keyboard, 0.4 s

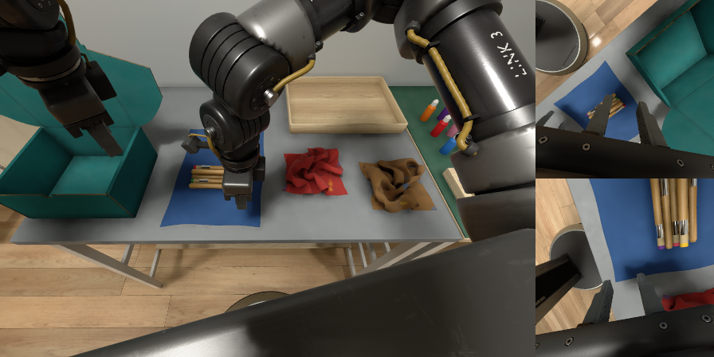R -54 413 245, -4 100 0, 1 0 100, 36. L -259 258 258, -13 99 10, -62 -16 77, 36. Base. Head -14 55. Camera 513, 0 82 57, 100 0 0

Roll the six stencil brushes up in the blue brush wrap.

R> a2 f7 j1 L> d14 f43 s4 k4 e15
